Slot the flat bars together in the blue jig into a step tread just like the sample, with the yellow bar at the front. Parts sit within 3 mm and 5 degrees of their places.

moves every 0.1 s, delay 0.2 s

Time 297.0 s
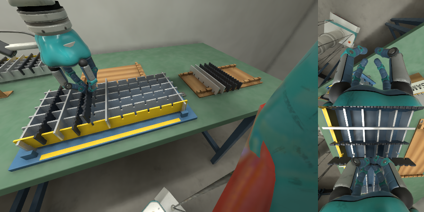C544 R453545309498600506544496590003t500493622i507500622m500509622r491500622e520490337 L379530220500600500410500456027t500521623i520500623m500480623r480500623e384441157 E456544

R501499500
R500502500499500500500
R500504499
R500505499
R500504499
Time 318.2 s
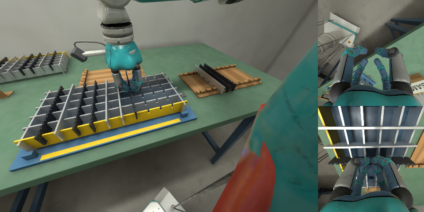C544 R477552317497600504545498589003t500493623i508500622m500508622r492500623e545494345 L379530220500600500410500456027t500521623i520500623m500480623r480500623e384441157 E456544

R503502500498500499500
R502503501497500498500
R501505501496500498500
R501505501496500499500t500514492i481499487m499481488r520499487
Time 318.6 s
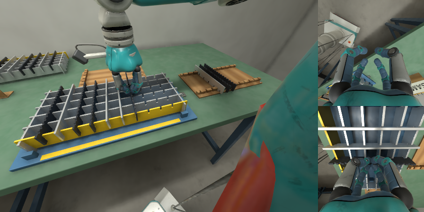C544 R477553317498600502545499589003t500493623i508500622m500508622r492500623e546495345 L379530220500600500410500456027t500521623i520500623m500480623r480500623e384441157 E456544

R501502501t500504498i494500497m500494497r506500497
R501499500t500499500i501500500m500501500r499500500
Rt500498500i502500500m500502500r498500500
R501499500t500497500i503500500m500503500r497500500
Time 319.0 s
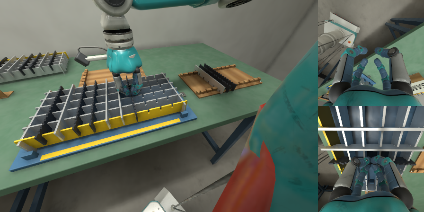C544 R477555317499600497545503589004t500492623i509500623m500509623r491500623e546495344 L379530220500600500410500456027t500521623i520500623m500480623r480500623e384441157 E456544

Rt500497500i503500500m500503500r497500500
Rt500497500r497500500
Rt500497500r497500500
Rt500497500r497500500
